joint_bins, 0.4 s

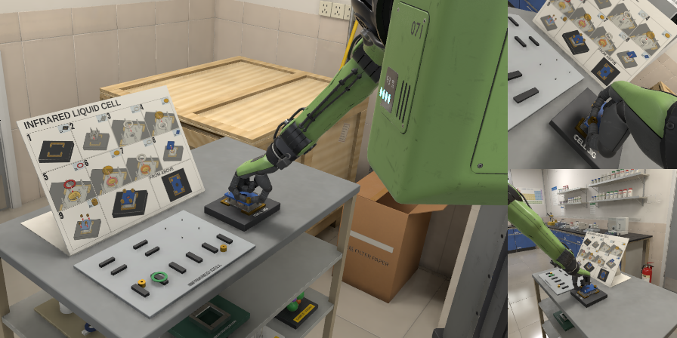R joints -47 62 63 7 85, 181 -647 46, 0 0 -100, 87 -50 0, 2, tips 15 34 106, 21 58 109, 7 44 69, -10 42 62. Torso joints 902. Base. Camera 321 457 658, -12 -90 -42, -99 10 7

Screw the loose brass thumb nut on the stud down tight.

128 128 128 128 128 10 127 122 130 126 135 130 128 128 128 128 128 128 128 128 128 128
